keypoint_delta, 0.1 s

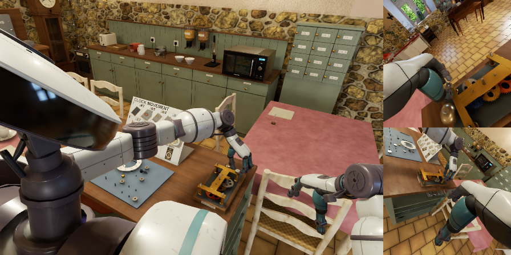R 385 587 511, 0 100 0, -21 1 98, 119, tips 21 -14 152, 30 130 154, 6 130 155. L 249 731 875, 4 100 -1, -78 4 63, 27, tips 21 -34 153, 34 -81 155, 9 -83 155. Base. Camera 837, 2 50 86, 100 -3 0

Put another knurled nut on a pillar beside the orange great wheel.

R500500500t500500500i500500500 L494485501496500502503500496t500502500i500497500m500499500 B500500500
